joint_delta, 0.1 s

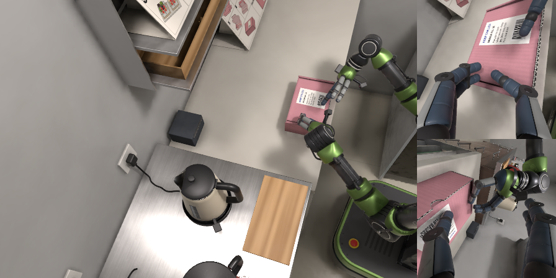R joints 21 0 119 39 -105 -98, 475 -157 149, 18 95 -27, -32 32 89, 126, tips 0 -71 147, 12 74 147, -12 74 147. L joints -23 5 111 36 -98 29, 526 -71 95, 62 -53 -58, -78 -35 -53, 17, tips 0 16 144, 12 -17 147, -12 -18 146. Torso joints 575. Base. Camera 345 642 1386, 34 -33 -88, -87 -48 -16

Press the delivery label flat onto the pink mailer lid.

R536523470503473478500t500478488i500500500m500500500 L498501493499499501521t500520504i500500500m500500500 T499 B500500500
